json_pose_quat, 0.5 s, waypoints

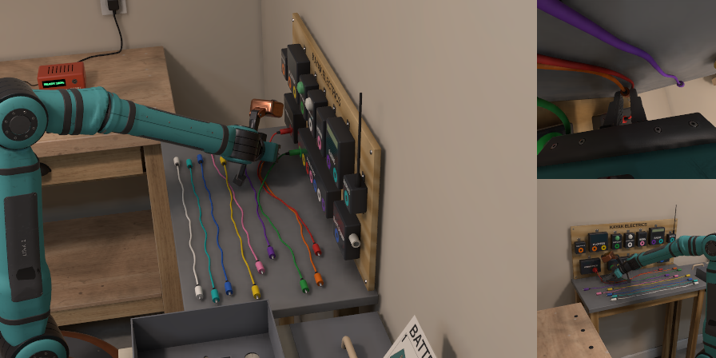R 603 474 21, 25 79 -56, -95 30 0, 13. Camera 698 -1391 1088, -4 85 -52, 100 3 -3
{"arm": {"position": [0.603, 0.474, 0.021], "rotation": [0.376, -0.521, 0.715, 0.277], "gripper": 0.013}}

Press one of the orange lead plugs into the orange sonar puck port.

{"arm": {"position": [0.575, 0.469, 0.122], "rotation": [0.360, -0.497, 0.751, 0.244], "gripper": 0.000}}
